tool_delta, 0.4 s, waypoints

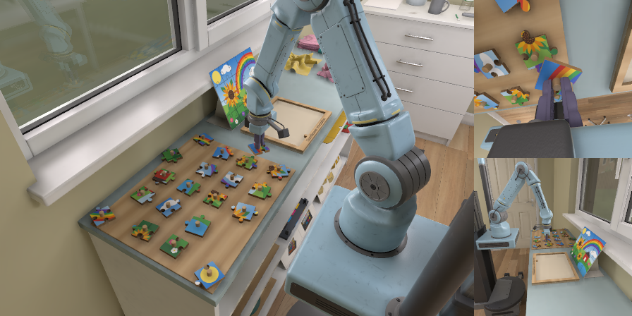R 68 624 831, 0 100 0, 53 0 85, 10. Base. Camera 1504, 0 63 77, 100 0 0

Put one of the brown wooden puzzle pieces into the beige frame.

R537638499499501542496 B500500500
